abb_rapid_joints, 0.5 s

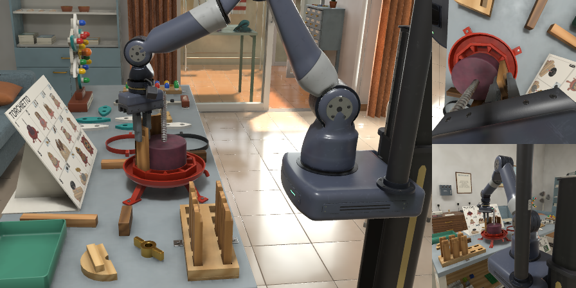R joints 7 40 76 1 64 46, 556 -59 170, 0 1 -100, 80 60 1, 15. Torso joints 517. Base. Camera 516 1128 587, -12 -93 -35, -99 12 2
MoveAbsJ [7.0,40.0,76.5,0.6,63.6,45.9], vmax, fine, tool0;
g_MoveTo 15.2;
Set_torso [517.1];
Set_base [0.0,0.0,0.0];

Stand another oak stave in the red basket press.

MoveAbsJ [7.0,40.1,76.4,0.6,63.5,45.9], vmax, fine, tool0;
g_MoveTo 36.2;
